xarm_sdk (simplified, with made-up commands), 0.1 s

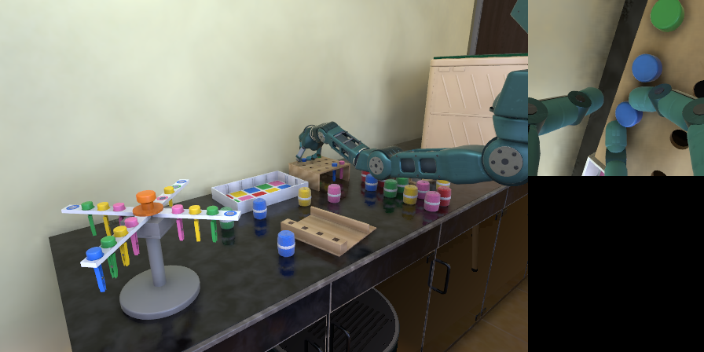R 868 26 95, 63 -6 -77, -77 7 -63, 25, tips 0 -21 152, 18 11 152, -18 10 152. Base. Camera -303 754 475, 86 -40 -32, -43 -90 -4
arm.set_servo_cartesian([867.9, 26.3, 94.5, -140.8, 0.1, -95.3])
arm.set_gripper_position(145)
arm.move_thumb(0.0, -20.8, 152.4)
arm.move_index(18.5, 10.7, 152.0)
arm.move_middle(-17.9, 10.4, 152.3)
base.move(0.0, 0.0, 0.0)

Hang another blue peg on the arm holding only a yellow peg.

arm.set_servo_cartesian([868.0, 26.0, 92.1, -141.0, 0.0, -95.3])
arm.set_gripper_position(95)
arm.move_thumb(0.0, -18.8, 151.4)
arm.move_index(15.5, 8.7, 151.0)
arm.move_middle(-13.9, 8.3, 151.3)
